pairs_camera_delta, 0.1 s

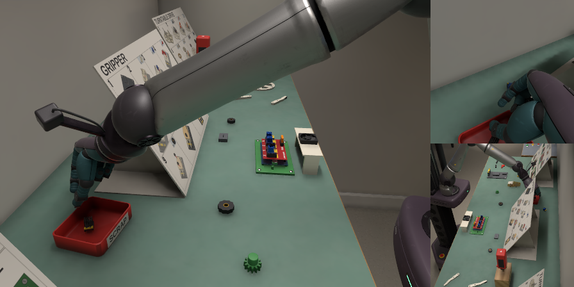R -240 85 569, -40 86 32, -45 -48 75, 13, tips 15 27 124, 15 67 126, 6 43 74, -10 40 66, -21 39 60. Base. Camera 1259, 1 -89 -46

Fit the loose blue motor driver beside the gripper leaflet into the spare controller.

position x=-15 y=-13 z=+17 rotation rx=+5.5 ry=-0.3 rz=-6.8 thumb thumb_x=+0 thumb_y=+0 thumb_z=+0 index index_x=+0 index_y=+0 index_z=+0 middle middle_x=+0 middle_y=+0 middle_z=+0 ring ring_x=+0 ring_y=+0 ring_z=+0 little little_x=+1 little_y=+0 little_z=-1 | base forward=+0 left=+0 turn_left=+0.0
